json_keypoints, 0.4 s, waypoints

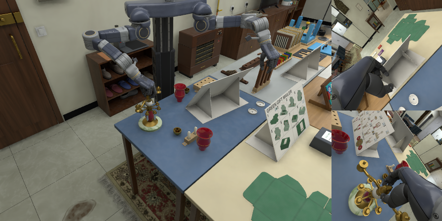R 422 -273 220, 0 0 -100, 48 88 0, 18, tips 14 30 124, 23 63 125, 5 63 124, -9 40 59, -21 40 53. L 580 358 352, 0 5 -100, -99 -15 -1, 12, tips 15 -28 124, 15 -66 125, 6 -43 74, -10 -40 66, -21 -39 60. Base. Camera 1410 -500 917, -74 25 -63, 32 95 0
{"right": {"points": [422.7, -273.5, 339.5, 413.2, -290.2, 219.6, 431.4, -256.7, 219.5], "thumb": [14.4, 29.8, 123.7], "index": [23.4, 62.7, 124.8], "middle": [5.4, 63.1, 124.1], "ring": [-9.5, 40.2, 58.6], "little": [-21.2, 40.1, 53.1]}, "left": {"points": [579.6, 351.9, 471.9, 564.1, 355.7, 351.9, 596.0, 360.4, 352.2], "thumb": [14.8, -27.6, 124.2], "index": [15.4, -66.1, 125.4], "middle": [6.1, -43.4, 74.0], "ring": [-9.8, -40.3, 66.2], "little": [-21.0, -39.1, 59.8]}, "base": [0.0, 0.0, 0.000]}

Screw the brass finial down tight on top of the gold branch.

{"right": {"points": [423.1, -273.6, 340.2, 413.2, -279.8, 220.2, 433.3, -268.0, 220.2], "thumb": [18.1, 52.9, 115.5], "index": [21.6, 50.5, 120.8], "middle": [5.3, 53.6, 120.2], "ring": [-10.0, 41.5, 56.4], "little": [-21.3, 41.3, 51.4]}, "left": {"points": [580.0, 352.5, 471.2, 564.3, 356.2, 351.2, 596.5, 361.0, 351.5], "thumb": [15.5, -26.9, 124.2], "index": [15.9, -66.0, 125.4], "middle": [5.7, -43.7, 73.6], "ring": [-9.9, -40.2, 65.7], "little": [-21.6, -39.2, 59.4]}, "base": [0.2, 0.0, 0.000]}
